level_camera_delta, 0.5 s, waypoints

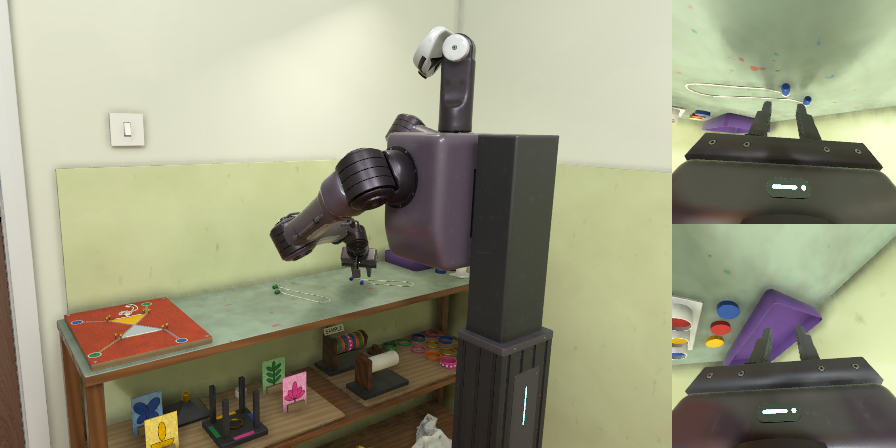R 303 404 1812, -14 80 58, -94 -30 19, 34. L 94 482 1665, 14 71 69, -98 0 21, 35. Base. Camera 525, 0 19 98, 100 -2 0

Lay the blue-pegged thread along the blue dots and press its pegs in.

R500500500500501500500 L499529498500495500465 B500500500
